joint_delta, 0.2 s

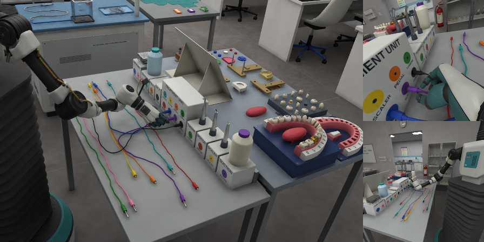R joints -4 36 70 -24 -70 165, 339 -677 47, 54 -54 -64, -71 -70 0, 5, tips 15 33 125, 15 62 126, 7 44 75, -10 40 67, -21 39 60. Torso joints 430. Base. Camera -1025 -1059 1022, 80 18 -57, 28 -96 9

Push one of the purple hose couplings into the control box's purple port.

R500500500500500500495t500505499i501494499m500500499r500500499l500500500 B500500500
